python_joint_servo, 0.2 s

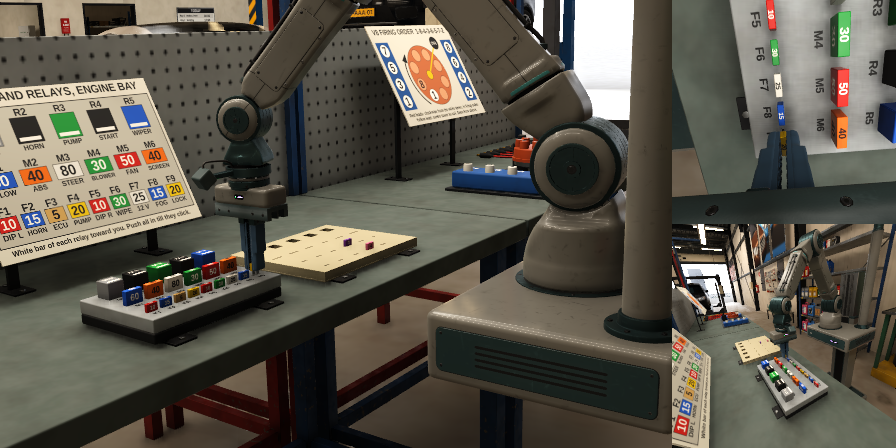R joints -11 32 8 108 -6 41 -67, 524 142 912, -1 0 -100, 100 -2 -1, 4. Torso joints 525. Base. Camera -342 1062 1247, 59 -78 -22, -80 -60 -4
arm.servo_j([-0.185, 0.560, 0.140, 1.886, -0.110, 0.712, -1.163])
arm.gripper.move(0.004)
torso.move(0.525)
base.move(0.000, 0.000, 0.000)

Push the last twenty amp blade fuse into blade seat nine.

arm.servo_j([-0.187, 0.574, 0.138, 1.887, -0.114, 0.697, -1.160])
arm.gripper.move(0.002)
